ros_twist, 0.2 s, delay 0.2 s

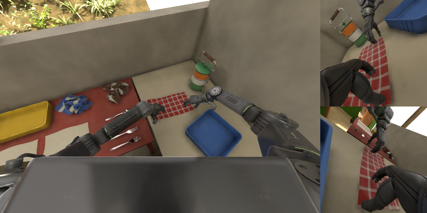R 504 -216 827, 3 13 -99, 13 98 14, 55, tips 13 5 104, 20 73 105, 5 73 105, -9 34 56, -18 33 51. L 437 6 836, 0 0 -100, -70 72 0, 56, tips 12 -5 104, 20 -74 105, 5 -73 105, -8 -34 56, -17 -32 50. Base. Head 0 60. Camera 120 -1 1492, 50 0 -87, 0 -100 0

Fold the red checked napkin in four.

right_twist: {linear: {x: -0.002, y: 0.006, z: -0.004}, angular: {x: -0.14, y: 0.02, z: 0.24}}
right_gripper: {position: 0.056}
right_thumb: {thumb_x: 0.000, thumb_y: 0.000, thumb_z: 0.000}
right_index: {index_x: 0.000, index_y: 0.000, index_z: 0.000}
right_middle: {middle_x: 0.000, middle_y: 0.000, middle_z: 0.000}
right_ring: {ring_x: 0.000, ring_y: 0.000, ring_z: 0.000}
right_little: {little_x: 0.000, little_y: 0.000, little_z: 0.000}
left_twist: {linear: {x: -0.004, y: -0.010, z: -0.002}, angular: {x: 0.00, y: 0.00, z: -0.39}}
left_gripper: {position: 0.056}
left_thumb: {thumb_x: 0.000, thumb_y: 0.000, thumb_z: 0.000}
left_index: {index_x: 0.000, index_y: 0.000, index_z: 0.000}
left_middle: {middle_x: 0.000, middle_y: 0.000, middle_z: 0.000}
left_ring: {ring_x: 0.000, ring_y: 0.000, ring_z: 0.000}
left_little: {little_x: 0.000, little_y: 0.000, little_z: 0.000}
cmd_vel: {linear: {x: 0.000, y: 0.000}, angular: {z: 0.00}}
head: {pan: 0.00, tilt: 0.00}
